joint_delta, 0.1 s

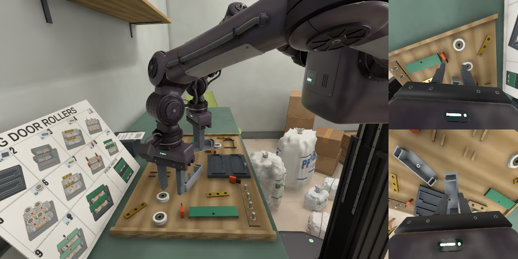R joints 117 8 -129 92 -54 25 -34, 496 -36 911, 0 0 -100, 46 -89 0, 26. L joints 106 33 -120 84 -70 16 27, 553 208 904, 0 0 -100, 92 -39 0, 39. Torso joints 708. Base. Camera 459 624 1221, 7 -93 -36, -100 -7 -4

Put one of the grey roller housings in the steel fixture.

R505494511531503488354474 L498500499499502499500500 T502 B500500500
